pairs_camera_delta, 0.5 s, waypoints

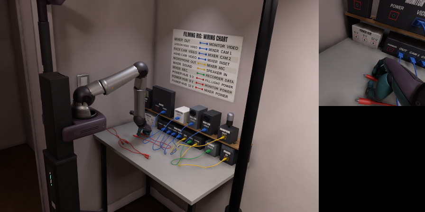R -131 206 1928, -34 75 57, 69 -22 69, 11, tips 17 28 107, 17 66 108, 6 43 74, -10 40 66, -21 39 59. Base. Camera 858, 5 -94 -34

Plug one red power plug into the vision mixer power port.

position x=-1 y=+3 z=+2 rotation rx=+0.0 ry=+0.0 rz=-0.1 grip=+1 thumb thumb_x=+0 thumb_y=+0 thumb_z=+0 index index_x=+0 index_y=+0 index_z=+0 middle middle_x=+0 middle_y=+0 middle_z=+0 ring ring_x=-1 ring_y=+0 ring_z=+0 little little_x=+0 little_y=+0 little_z=-1 | base forward=+0 left=+0 turn_left=+0.0
